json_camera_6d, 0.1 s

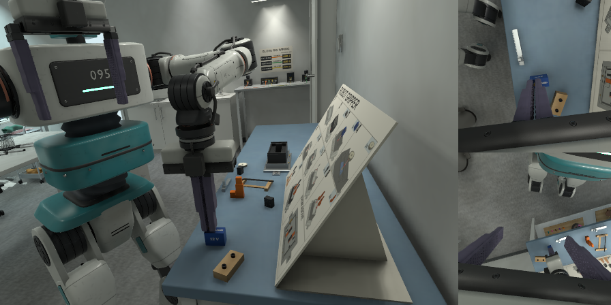R -254 -86 490, 10 94 32, 62 -31 72, 128. L -40 141 550, 10 94 32, 98 -4 -19, 4. Base. Camera 351, -10 -94 -32
{"right": {"position": [-0.254, -0.086, 0.490], "rotation": [-0.778, -0.126, 0.616, 0.621, -0.310, 0.720], "gripper": 0.128}, "left": {"position": [-0.040, 0.141, 0.550], "rotation": [0.161, -0.334, 0.929, 0.982, -0.040, -0.185], "gripper": 0.004}, "base": [0.000, 0.000, 0.000]}

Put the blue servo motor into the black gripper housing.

{"right": {"position": [-0.254, -0.086, 0.490], "rotation": [-0.778, -0.126, 0.616, 0.621, -0.310, 0.720], "gripper": 0.128}, "left": {"position": [-0.041, 0.137, 0.549], "rotation": [0.157, -0.333, 0.930, 0.983, -0.042, -0.181], "gripper": 0.000}, "base": [0.000, 0.000, 0.000]}
